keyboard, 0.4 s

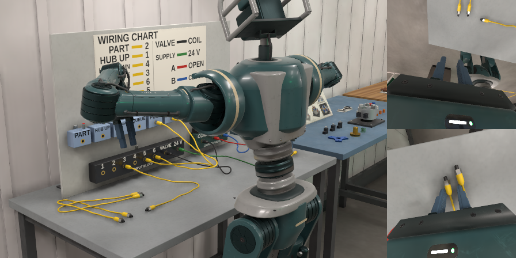R 411 707 2236, 17 96 20, 79 -1 -62, 26. L -199 445 1504, 20 96 -18, 68 0 74, 27. Base. Camera 723, 0 26 97, 100 1 0

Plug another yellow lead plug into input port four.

R> f2 w5 q2
